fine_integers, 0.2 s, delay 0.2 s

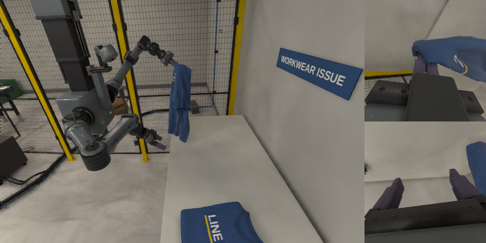R 468 -139 1047, 66 25 -71, -35 94 0, 94. L 586 237 1440, 81 -14 -57, -58 -34 -74, 6. Base. Camera 644 -1037 1713, -4 87 -49, 100 2 -5
46760,-13886,104711,-4211,23293,1764,9400,58557,23738,143964,-19630,14825,-11372,647,0,0,0

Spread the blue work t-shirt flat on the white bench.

46783,-13880,104718,-4212,23291,1762,9400,56724,23072,143789,-19725,15030,-11236,185,-1,0,0
